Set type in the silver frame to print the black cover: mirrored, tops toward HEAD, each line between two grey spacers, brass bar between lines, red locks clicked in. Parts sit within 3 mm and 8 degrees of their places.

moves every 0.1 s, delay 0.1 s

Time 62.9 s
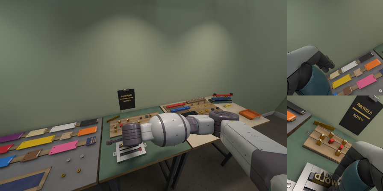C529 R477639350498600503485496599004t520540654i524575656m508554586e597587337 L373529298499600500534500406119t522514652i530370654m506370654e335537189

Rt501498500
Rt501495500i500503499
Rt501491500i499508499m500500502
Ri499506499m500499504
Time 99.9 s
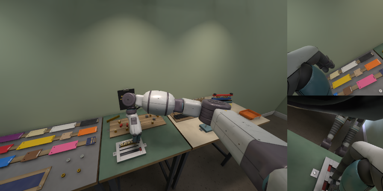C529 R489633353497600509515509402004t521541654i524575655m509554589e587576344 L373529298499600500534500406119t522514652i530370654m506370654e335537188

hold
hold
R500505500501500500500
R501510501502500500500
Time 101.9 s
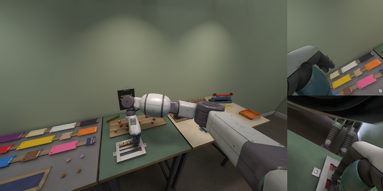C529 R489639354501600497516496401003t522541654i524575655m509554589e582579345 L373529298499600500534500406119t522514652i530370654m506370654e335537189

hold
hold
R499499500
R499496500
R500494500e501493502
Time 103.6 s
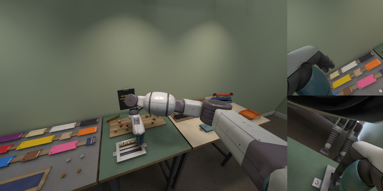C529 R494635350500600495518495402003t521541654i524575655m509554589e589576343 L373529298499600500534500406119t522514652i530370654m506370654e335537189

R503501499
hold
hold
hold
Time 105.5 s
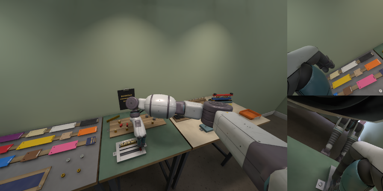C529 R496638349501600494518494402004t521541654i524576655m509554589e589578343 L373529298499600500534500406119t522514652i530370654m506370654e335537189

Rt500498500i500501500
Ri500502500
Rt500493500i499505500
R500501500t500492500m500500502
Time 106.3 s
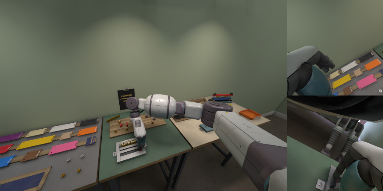C529 R496639349501600494518494402013t521534653i523581655m509554591e589578343 L373529298499600500534500406119t522514652i530370654m506370654e335537189

Rt500498501
Rt500499501
hold
Rt500500501
R500501499501502500500e502496500
hold
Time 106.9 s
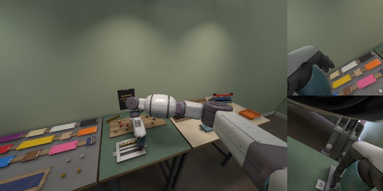C529 R496638349501600494517494402014t521534653i523581655m509554592e589578343 L373529298499600500534500406119t522514652i530370654m506370654e335537189

R500500499501502500500
R500500499t500501500
hold
hold
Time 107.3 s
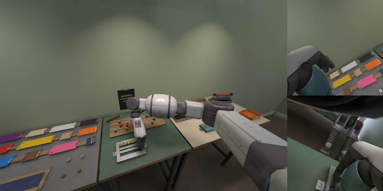C529 R496639348501600496515496401014t521534654i523581655m509554592e590577343 L373529298499600500534500406119t522514652i530370654m506370654e335537188

Rt500502499
R500499500
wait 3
Rt500501500i500498500
Rt500504500i501494500
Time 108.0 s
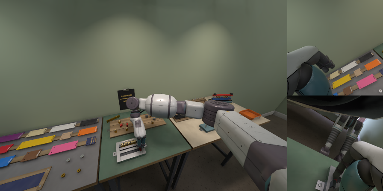C529 R496638348501600496515496401012t522536653i523581655m509554592e590577343 L373529298499600500534500406119t522514652i530370654m506370654e335537188

hold
Rt500504500i501494500
Rt500503500i501494500
Rt500504500
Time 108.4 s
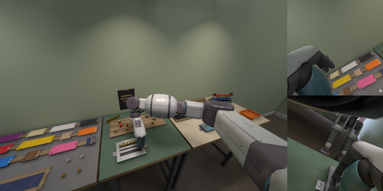C529 R496638348501600496515496401005t522539653i524575655m509554592e590577343 L373529298499600500534500406119t522514652i530370654m506370654e335537188

Rt500501500i500498499
Rm500500498
R500500500t500501499m500500497
R500496500m500500497
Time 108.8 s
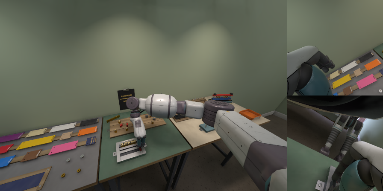C529 R496638348501600496515496401005t522539653i524574655m509554591e590576343 L373529298499600500534500406119t522514652i530370654m506370654e335537188

R500491500t500503499i500497499m500500498
R499483500
R498479500501500500500
R495481503503500501500
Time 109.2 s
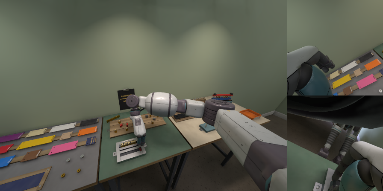C529 R496633348501600496515496401004t522539653i524574655m509554589e590575343 L373529298499600500534500406119t522514652i530370654m506370654e335537188

R492489506504500501500
R489499507505499502500
R487506508506499502500
R489509507506499502500
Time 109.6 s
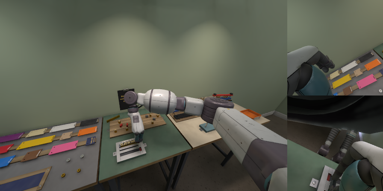C529 R492630351499600502516502401004t521539653i524574655m509554589e589573344 L373529298499600500534500406119t522514652i530370654m506370654e335537189

R492508505505499502500e496499502
R496506503e498498501
R498504501
hold
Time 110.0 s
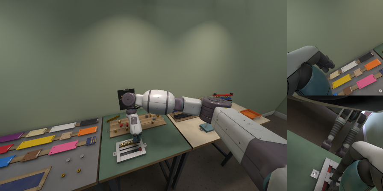C529 R489633353497600508517508402004t521539653i524574655m509554589e587573345 L373529298499600500534500406119t522514652i530370654m506370654e335537189

hold
hold
R501505500502500501500
R502509500503499501500
R502510499
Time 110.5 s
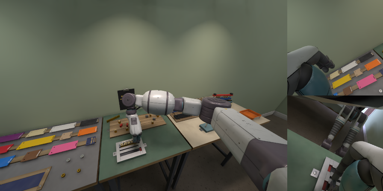C529 R489634353497600509517509402004t521539653i524574655m509554589e587574344 L373529298499600500534500406119t522514652i530370654m506370654e335537188

R500508499
R500506499
R500504499
R500502499
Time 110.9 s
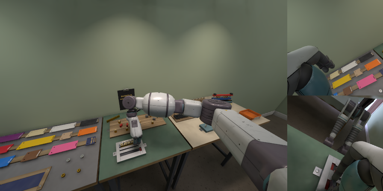C529 R490638353496599510517511402004t521539653i524574655m509554589e587575344 L373529298499600500534500406119t522514652i530370654m506370654e335537188

R501502498
R500501500497500499500
R499501502494500498500
R498501504491500497500
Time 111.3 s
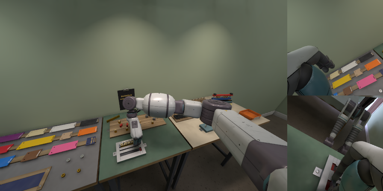C529 R490639353497600509518509402004t521539653i524573655m509554589e587576344 L373529298499600500534500406119t522514652i530370654m506370654e335537189

R499501504491500497500
R499501502494500498500
R498501500
hold
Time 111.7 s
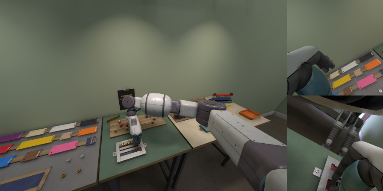C529 R490639354500600498518498402004t521539653i524573655m509554589e583577344 L373530298499600500534500406119t522514652i530370654m506370654e335537188

R499500499
hold
hold
hold
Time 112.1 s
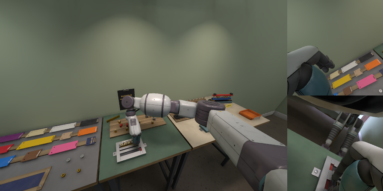C529 R489639353500600497518497402004t521539653i524573655m509554589e582578345 L373529298499600500534500406119t522514652i530370654m506370654e335537189

hold
Rt500502500i500499500m500500499
Rt500501500m500500499
Rt500499500i500500499m500500501
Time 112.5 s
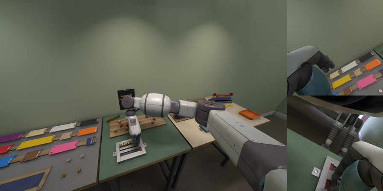C529 R489639353500600497518498402004t521539653i524574655m509555589e582578345 L373529298499600500534500406119t522514652i530370654m506370654e335537188

Ri500501500m500500501
Rt500499500i500501500
Rt500499500i500502500
Rt500496500i499503500
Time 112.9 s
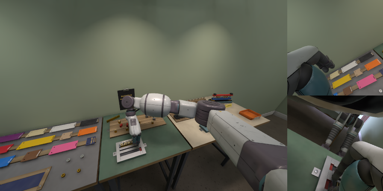C529 R489639353500600497518498402006t521538653i524575655m509555589e582578345 L373529298499600500534500406119t522514652i530370654m506370654e335537188

Rt500495500
hold
Ri500501500
hold
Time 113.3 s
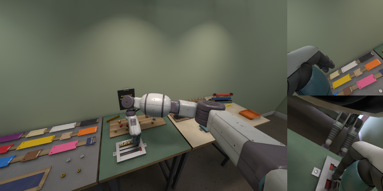C529 R489639353500600497518497402011t521535653i523578655m509555589e582578345 L373529298499600500534500406119t522514652i530370654m506370654e335537188

R500496500
R500491501
R500485501500501500500t500501500i499502500m500500501e501490503
R500481502500503500500m500500502
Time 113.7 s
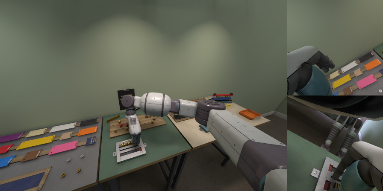C529 R489637353500600497518497402012t521533653i523578655m509555589e582577345 L373529298499600500534500406119t522514652i530370654m506370654e335537188

R502482506500508500500i499502500m500500503
R503487510500515500500t500501500i500502500
R506494516500525500500i500501500
R507499522500534500500m499500501e528499492
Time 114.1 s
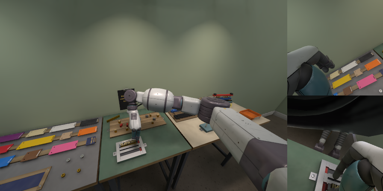C529 R490630356500600498502498400012t521535653i523581655m509554592e585573345 L373529298499600500534500406119t522514652i530370654m506370654e335537189

R509501527499542500500e536498488
R510500531500548501500e542498485
R511500533500552501500e546498481
R512501534500553501500e547497479
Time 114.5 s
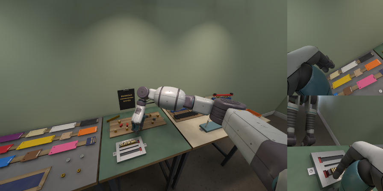C529 R493630368500600497443498418012t521535653i523581655m508554593e599572340 L373529298499600500534500406119t522514652i530370654m506370654e335537188

R511500535501554501500e545494478
R511501534501553501500e542493478
R510500531502549502500e535490481
R509500529502546502500e528491484
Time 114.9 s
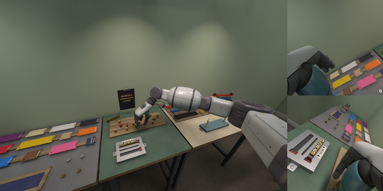C529 R498630382498600498402498481012t521535653i523581655m508554593e615570332 L373529298499600500534500406119t522514652i530370654m506370654e335537188

R508500527502543502500e522490487
R508500525501540501500
R507500524501538501500e509502493
R506500524502539501500e503520493
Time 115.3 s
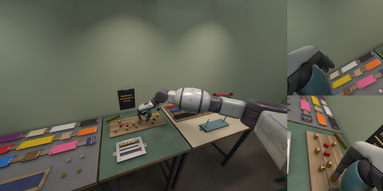C529 R502630394497600499408497540012t521535653i523581655m508554593e624566328 L373529298499600500534500406119t522514652i530370654m506370654e335537189

R507501526502541500500e497535493
R508500528502542500500e489541496
R509502529502545500500e481533502
R509503530502547499500e475523509
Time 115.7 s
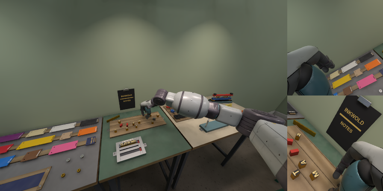C529 R505630404496600501446497584012t521535653i523581655m508554593e623578325 L373529298499600500534500406119t522514652i530370654m506370654e335537189

R507503527502542499500e472515513
R505506521502534499500e472513512
R504506516502525499500
R502506510501516499500
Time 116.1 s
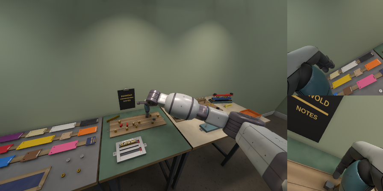C529 R509632415497600504498496600012t521535653i523581655m508554593e613585329 L373529298499600500534500406119t522514652i530370654m506370654e335537189

R502506505501509498500
R500503502
hold
R500501500500500500500
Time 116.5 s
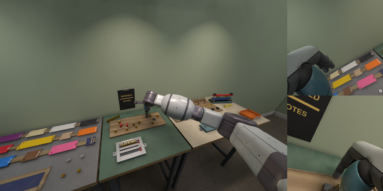C529 R509634417499600505509496599012t521535653i523581655m508554593e608588331 L373529298499600500534500406119t522514652i530370654m506370654e335537188

hold
R500500500
hold
R500503500
R500506499
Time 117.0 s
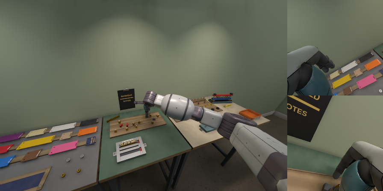C529 R509634417499600504510496599012t521535653i523581655m508554593e608588331 L373529298499600500534500406119t522514652i530370654m506370654e335537188

R500510499
R499511500
R500511500
R500510500
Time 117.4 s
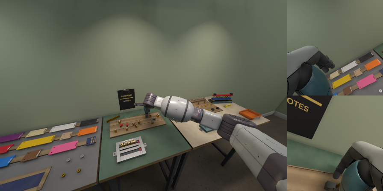C529 R509638417499600504510496599012t521535653i523581655m508554593e608589330 L373529298499600500534500406119t522514652i530370654m506370654e335537189

R500507500
R500505500
hold
hold
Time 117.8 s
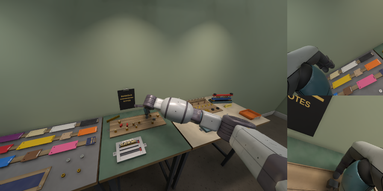C529 R509641417499600504510496599012t521535653i523581655m508554593e608591330 L373529298499600500534500406119t522514652i530370654m506370654e335537188

hold
Rt500502500i500498500
Rt500505500i500496500
Ri500495500
Rt500504500i500495500
Rt500504500i501495500
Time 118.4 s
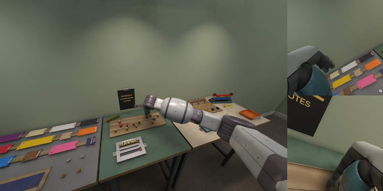C529 R509641417499600504510496599007t521539653i523578655m508554593e608591330 L373529298499600500534500406119t522514652i530370654m506370654e335537188

Rt500504500i501495500
Rt500501499i500498499
Rt500501499m500500498
R500499500m500500497
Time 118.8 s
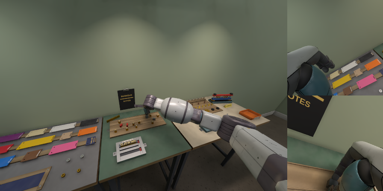C529 R509641417499600504510496599004t521540654i524575655m508554593e608591330 L373529298499600500534500406119t522514652i530370654m506370654e335537189

R500495500t500502500i500498500m500500496
R499489500
R499482499e501491504
R498478496t500503499i500497499e501489505
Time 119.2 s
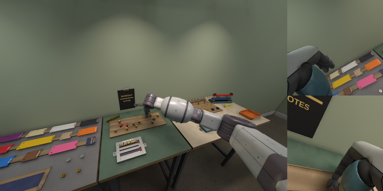C529 R509638417499600504509496599004t521540653i524575655m508555589e608590330 L373529298499600500534500406119t522514652i530370654m506370654e335537188

R496481490499500500500
R493487483499499500500
R488494474499497499500
R485498466498496499500
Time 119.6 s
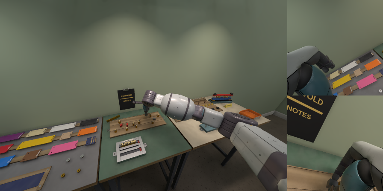C529 R507631413499600504509496600004t521540653i524574655m508555589e609587331 L373529298499600500534500406119t522514652i530370654m506370654e335537189

R481500459497496500500
R479500454497496500500e497504500
R477500451497495500500e494504501
R476499451497495499500e491505502
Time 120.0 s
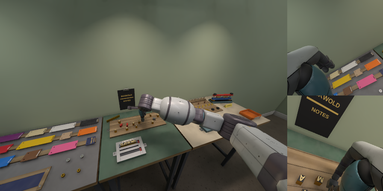C529 R499630394499600501502499600004t521540653i524574655m508555589e608589330 L373529298499600500534500406119t522514652i530370654m506370654e335537189

R476500451497495499500e488507503
R477500451497496499500e487508503
R477501451497496499500e485509504
R477500451497495500500
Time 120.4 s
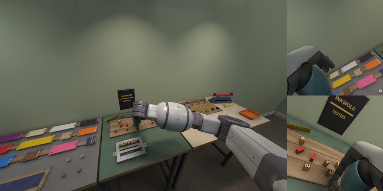C529 R490630376500600498496502600004t521540653i524574655m508555589e604592331 L373529298499600500534500406119t522514652i530370654m506370654e335537189

R477501451497495499500
R477500451497495499500
R477500452497495499500e474511505
R478502454497496499500e474510504
